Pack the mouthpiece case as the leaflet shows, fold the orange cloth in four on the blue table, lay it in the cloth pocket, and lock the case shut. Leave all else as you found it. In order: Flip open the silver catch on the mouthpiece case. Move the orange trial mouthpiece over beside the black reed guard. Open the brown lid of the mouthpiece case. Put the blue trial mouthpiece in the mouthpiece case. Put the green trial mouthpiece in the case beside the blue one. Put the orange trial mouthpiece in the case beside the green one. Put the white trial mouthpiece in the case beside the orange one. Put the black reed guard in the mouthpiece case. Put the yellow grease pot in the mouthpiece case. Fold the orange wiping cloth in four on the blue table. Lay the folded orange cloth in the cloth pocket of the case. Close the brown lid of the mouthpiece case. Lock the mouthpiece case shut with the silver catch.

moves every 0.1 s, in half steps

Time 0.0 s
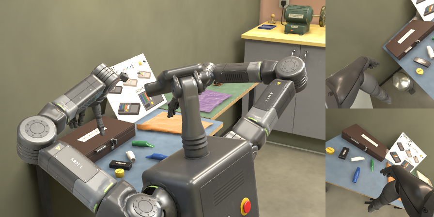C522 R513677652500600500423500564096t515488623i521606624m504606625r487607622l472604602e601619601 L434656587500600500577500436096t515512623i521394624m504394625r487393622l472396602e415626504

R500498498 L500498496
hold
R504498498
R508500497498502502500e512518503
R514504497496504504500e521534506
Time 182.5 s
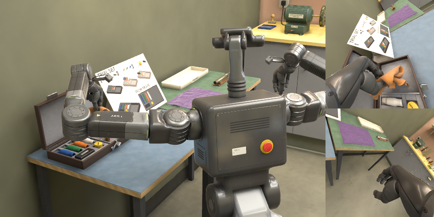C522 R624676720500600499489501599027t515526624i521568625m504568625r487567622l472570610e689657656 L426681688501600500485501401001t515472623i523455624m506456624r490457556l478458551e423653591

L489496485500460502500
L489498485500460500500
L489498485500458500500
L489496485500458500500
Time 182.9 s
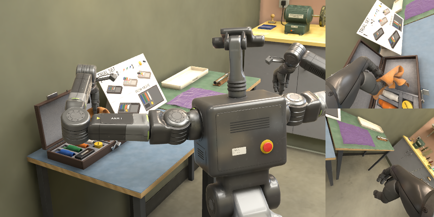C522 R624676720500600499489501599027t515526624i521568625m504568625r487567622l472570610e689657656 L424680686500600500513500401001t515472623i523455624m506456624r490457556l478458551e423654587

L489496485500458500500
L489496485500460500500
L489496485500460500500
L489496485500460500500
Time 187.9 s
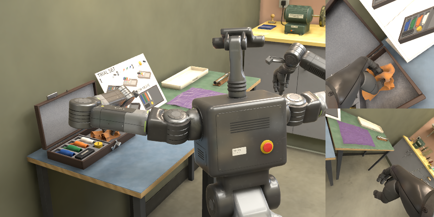C522 R625676720500600499489501599027t515526624i521568625m504568625r487567622l472570610e689658656 L436712699500600501582500443015t515470623i525440626m507440625r490458559l478460554e425653612

Lt500526502i499465499m499470501
Lt500519500i496475495m499475497l500500502
Lt500506500i496485496m499482497r500500502l500500502
Lt500499500i499498500m500491499
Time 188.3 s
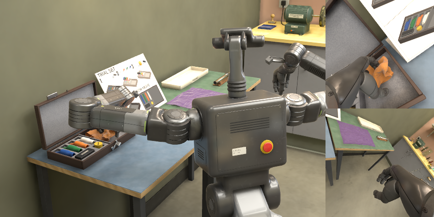C522 R625676720500600499489501599027t515526624i521568625m504568625r487567622l472570610e689658656 L436712699500600501582500443069t515492624i521409623m506408623r490460566l478461557e425653612

Li502505502m501504501l501500502
Li502508502m501508502
Li501505501m500507501
Lm500504501l500500501
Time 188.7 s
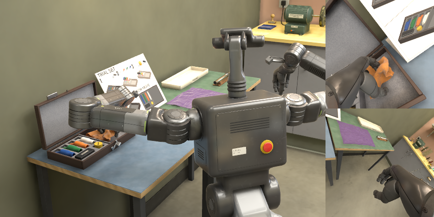C522 R625676720500600499489501599027t515526624i521568625m504568625r487567622l472570610e689658656 L436712699500600501582500443059t515490624i523416625m506415625r490460566l479461559e425653612

L500492500
L500480500
L500468498
L500462496
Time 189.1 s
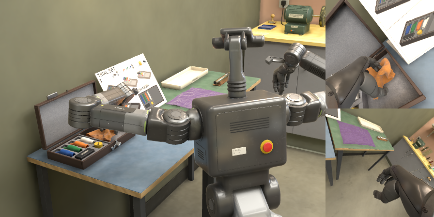C522 R625676720500600499489501599027t515526624i521568625m504568625r487567622l472570610e689658656 L436708699500600501582500443058t515490624i523416625m506417625r490460566l478461559e425652611

L499456490
L497446484e498482482
L494444478
L494450480
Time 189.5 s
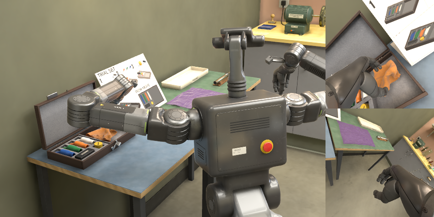C522 R625676720500600499489501599027t515526624i521568625m504568625r487567622l472570610e689657656 L435699696500600501582500443058t515490624i523416625m506417625r490460566l478461559e425649608

L497466484
L499482492
hold
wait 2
R500498498
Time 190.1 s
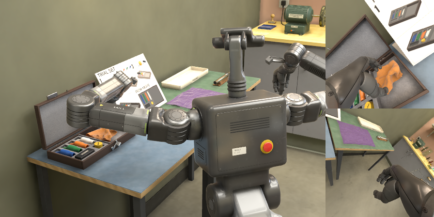C522 R625676720500600499489501599027t515526624i521568625m504568625r487567622l472570610e689657656 L435696695500600501582500443058t515490624i523416625m506417625r490460566l478461559e424649606

L498504504t500495500i500505500m500505500
L493516513
L488528521500500502500i500505500m500505500
L484538527502500504500t500496500i500504500m500503500
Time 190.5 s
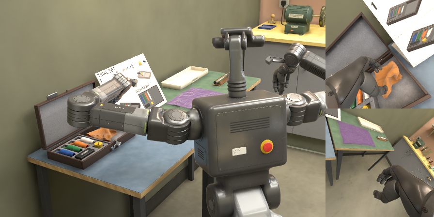C522 R625676720500600499489501599027t515526624i521568625m504568625r487567622l472570610e689657656 L433699698499600501582501443049t515485624i523421625m506422625r490460566l478461559e425649608

L486542529t500492499i500504500m500504499r500500499l501500499
L488540523502500502500t500499500i500501500m500501500r501500500l501500500
L491534515t500495500i500503500m500503500r501500500
L497528506t500502500i501500500m500499500r500500501
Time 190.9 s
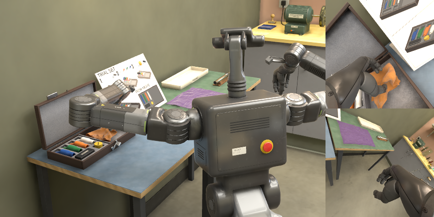C522 R624676720500600499489501599027t515526624i521568625m504568625r487567622l472570610e689657656 L431707702498600502582502443041t515481624i523425625m506425625r491460566l479461559e425652612

L500526502
L500524498i500499500m500499500e500502502
L500518498
L500508498
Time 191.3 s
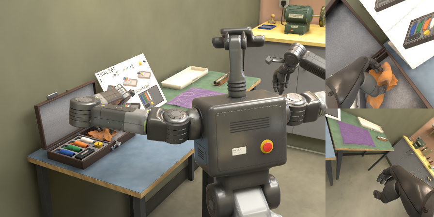C522 R624676720500600499489501599027t515526624i521568625m504568625r487567622l472570610e689657656 L431712702498600502582503443044t515482624i524424625m506424625r490460566l479461559e425652613

hold
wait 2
L500500498
L500502498
L500506498
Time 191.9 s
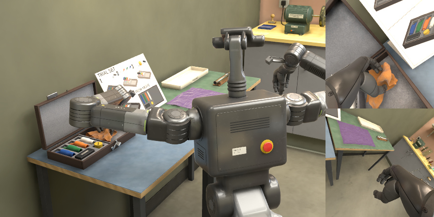C522 R625676720500600499489501599027t515526624i521568625m504568625r487567622l472570610e689657656 L431712702498600502582503443043t515482624i524424625m506424625r490460566l479461559e425653613

L500506498
L498506500
L498506500t500500501i500499501
L500506498t500503501i500496501m500497501
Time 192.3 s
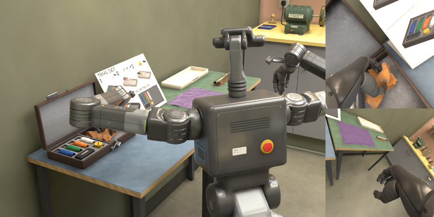C522 R625676720500600499489501599027t515526624i521568625m504568625r487567622l472570610e689657656 L431713702498600502582503443044t515483624i523424626m506424625r490460566l479461559e425653613

L502508496t500503501i501495501m500496501
L502508496t500506500i501493500m500494500
L504508496t500508500i501493500m500494500
L504508496t500509500i500494500m500494500
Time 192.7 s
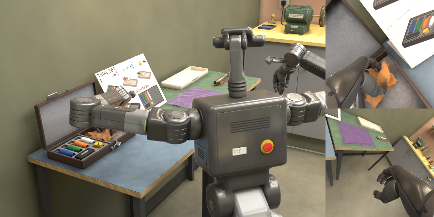C522 R625676720500600499489501599027t515526624i521568625m504568625r487567622l472570610e689657656 L432713702498600502582503443052t515485624i524418626m506418625r490460566l479461559e425653613

L504506496t500510500i500494499m500494500
L503506494t501511500i500494499m500494500
L503506494t501511500i500494499m500494500
L504506496t501512500i500493500m500493500
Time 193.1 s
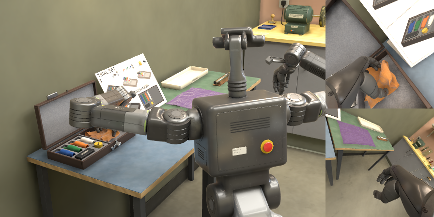C522 R625676720500600499489501599027t515526624i521568625m504568625r487567622l472570610e689657656 L432713702498600502582503443068t514494624i524411625m506412625r490460566l479461559e425653613

L504506496t501510499i500496500
L506508496t501510499m500494499
Li500501500m500495500
L504506496t502508499i499498500m500494499
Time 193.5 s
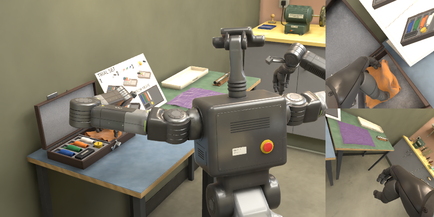C522 R625676720500600499489501599027t515526624i521568625m504568625r487567622l472570610e689657656 L433713701498600502582503443081t515502624i524408625m506406625r490460566l479461559e425653613

L504506496m500495500
L504506496t501504499
Lt501501501m499498501
Lt500498501i500502501m500500501
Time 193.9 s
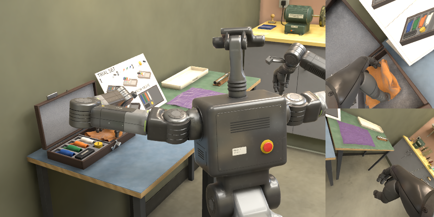C522 R625676720500600499489501599027t515526624i521568625m504568625r487567622l472570610e689657656 L433713701498600502582503443085t515505624i523406625m506403625r490460566l479461559e425653613

Lt500491502i500505501m500504501r500500499l500500499
Lt500485501i500507501m500507500r500500497l500500497
L498500500500500500500t500476501i500511501m500511500
L498494498t501473499i500511500m500512499r500500497
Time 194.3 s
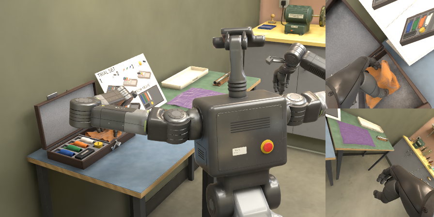C522 R625676720500600499489501599027t515526624i521568625m504568625r487567622l472570610e689657656 L433713701499600502582502443062t515489625i523414626m506411625r490460564l479460557e425653613

L498488498t501483499r500500497l501500498
L500476496i500507498m500507499r500500497l501499498
L502466496t500498499i500508499m500508500r500500497l501499498
L501456492500500502500t499508500i501500500m500503501r500500499l500500499
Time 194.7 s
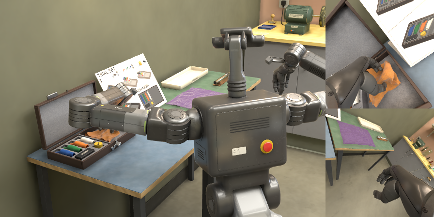C522 R624676720500600499489501599027t515526624i521568625m504568625r487567622l472570610e689657656 L433708700498600502582502443039t516477624i523424625m506421624r490460560l479460555e425652612

L501450484t499514500i500492500m500495501r500500505l500501505
L500448476t499519501i500485501m500488501r500499504l500501505
L498466482t500517500i500486500m500487500r500499504
Lm500491500
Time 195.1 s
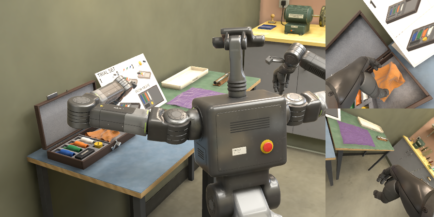C522 R625676720500600499489501599027t515526624i521568625m504568625r487567622l472570610e689657656 L433700697498600502582503443073t515497624i524409626m506410625r490460565l479461559e424651608

L500498498r500500501
hold
L500498498
L499488494
L499476490
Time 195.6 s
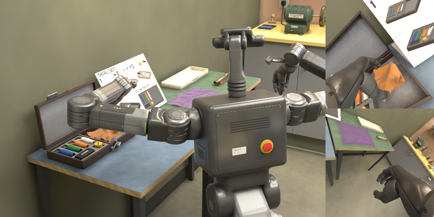C522 R624676720500600499489501599027t515526624i521568625m504568625r487567622l472570610e689657656 L433700697498600502582503443078t515500624i524407625m506407625r490460566l479461559e424651608

L501468488
L501468486
L501468484500500498500
L500468482
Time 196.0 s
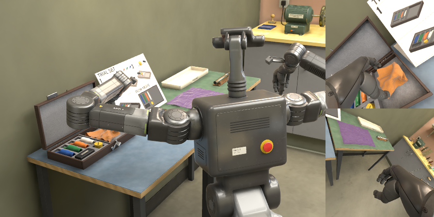C522 R625676720500600499489501599027t515526624i521568625m504568625r487567622l472570610e689657656 L433694694498600502582503443078t515500624i524407625m506407625r490460566l479461559e424650606

L499478488
L499490494
hold
hold
hold
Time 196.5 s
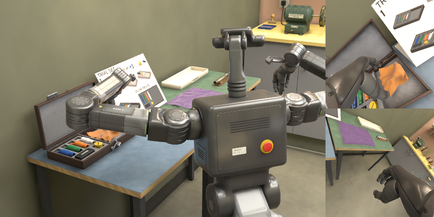C522 R624676720500600499489501599027t515526624i521568625m504568625r487567622l472570610e689657656 L433691693499600502582502443078t515500624i524407625m506407625r490460566l479461559e424649604

L513496491
L529494482
L549488468
L565486458498500498500
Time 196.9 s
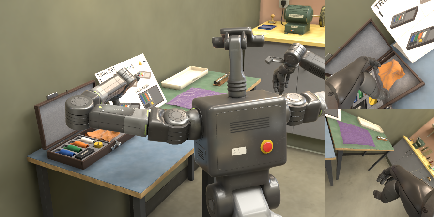C522 R624676720500600499489501599027t515526624i521568625m504568625r487567622l472570610e689657656 L440690689499600502582502443078t515500624i524407625m506407625r490460566l479461559e424649604

L572486454
L572486454e504486504
L559488463498500498500e502486506
L542492474e505486510
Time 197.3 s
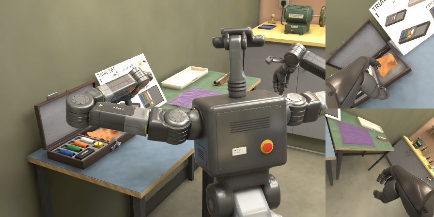C522 R625676720500600499489501599027t515526624i521568625m504568625r487567622l472570610e689657656 L453688681499600501582501443078t515500624i524407625m506407625r490460566l479461559e424647604

L521496486
hold
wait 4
L500498500
hold
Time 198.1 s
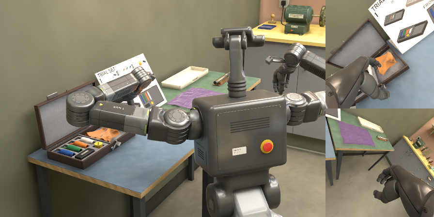C522 R625676720500600499489501599027t515526624i521568625m504568625r487567622l472570610e689657656 L454687680500600500582500443078t515500624i524407625m506407625r490460566l479461559e425646605

hold
L500500500 B497502504
B489506517
B477513535
